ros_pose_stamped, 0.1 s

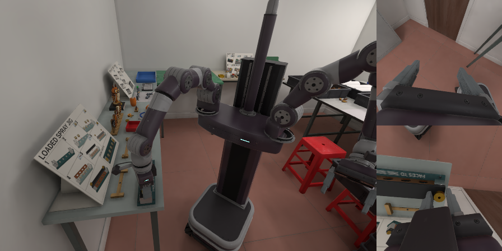R 558 -159 68, 0 0 -100, 47 88 0, 35. L 261 435 182, 73 -13 -67, -29 -95 -13, 94. Base. Camera 860 229 650, -72 -48 -51, -58 82 4
right_pose: {position: {x: 0.5583, y: -0.1594, z: 0.0685}, orientation: {x: -0.244, y: -0.970, z: -0.001, w: 0.000}}
right_gripper: {position: 0.0347}
left_pose: {position: {x: 0.2609, y: 0.4346, z: 0.1817}, orientation: {x: -0.899, y: 0.161, z: -0.408, w: 0.002}}
left_gripper: {position: 0.0940}
base: {forward: 0.0000, left: 0.0000, turn_left: 0.000}

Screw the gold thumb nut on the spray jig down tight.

right_pose: {position: {x: 0.5583, y: -0.1585, z: 0.0686}, orientation: {x: -0.103, y: -0.995, z: 0.000, w: 0.001}}
right_gripper: {position: 0.0000}
left_pose: {position: {x: 0.2611, y: 0.4347, z: 0.1816}, orientation: {x: -0.899, y: 0.161, z: -0.408, w: 0.002}}
base: {forward: 0.0000, left: 0.0001, turn_left: 0.000}
